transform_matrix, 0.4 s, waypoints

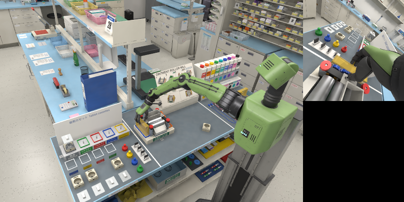R 226 -697 143, 1 2 -100, 100 -7 1, 32, tips 15 23 124, 24 70 126, 7 70 126, -10 43 56. Base. Camera 964 278 1209, -52 -62 -58, -79 61 5
matrix: 0.068 0.998 0.009 0.226 0.998 -0.068 0.017 -0.697 0.017 0.008 -1.000 0.143; gripper: 0.032; thumb: 0.015 0.023 0.124; index: 0.024 0.070 0.126; middle: 0.007 0.070 0.126; ring: -0.010 0.043 0.056
base: 0.000 0.000 0.000

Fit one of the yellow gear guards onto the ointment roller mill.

matrix: 0.076 0.997 0.011 0.224 0.997 -0.076 0.007 -0.697 0.008 0.011 -1.000 0.143; gripper: 0.029; thumb: 0.015 0.025 0.125; index: 0.024 0.063 0.126; middle: 0.007 0.064 0.126; ring: -0.010 0.040 0.066
base: 0.000 0.000 -0.001
